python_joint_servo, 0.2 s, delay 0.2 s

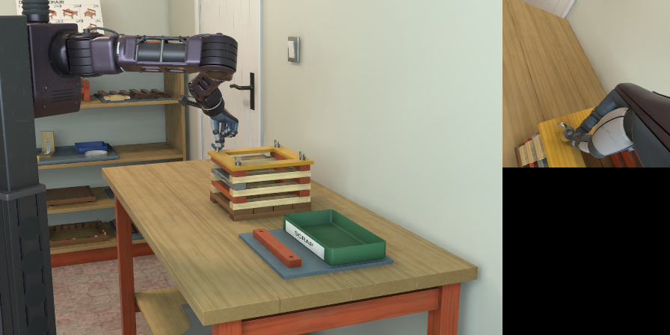R joints 94 67 -117 121 41 -53 73, 473 -243 171, 0 0 -100, 100 2 0, 0, tips 13 30 105, 14 41 105, 5 37 59, -8 34 52, -18 33 47. Torso joints 716. Base. Camera -1029 -1426 544, 79 57 -23, 58 -81 -1
arm.servo_j([1.647, 1.176, -2.037, 2.107, 0.723, -0.919, 1.270])
arm.gripper.move(0.000)
arm.move_thumb(0.013, 0.030, 0.105)
arm.move_index(0.014, 0.041, 0.105)
arm.move_middle(0.005, 0.037, 0.059)
arm.move_ring(-0.008, 0.034, 0.052)
arm.move_little(-0.018, 0.033, 0.047)
torso.move(0.716)
base.move(0.000, 0.000, 0.000)

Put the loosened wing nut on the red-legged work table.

arm.servo_j([1.673, 1.186, -2.028, 2.119, 0.759, -0.936, 1.245])
arm.move_thumb(0.013, 0.039, 0.102)
arm.move_index(0.015, 0.036, 0.103)
arm.move_middle(0.005, 0.037, 0.056)
arm.move_ring(-0.008, 0.034, 0.051)
arm.move_little(-0.018, 0.034, 0.046)
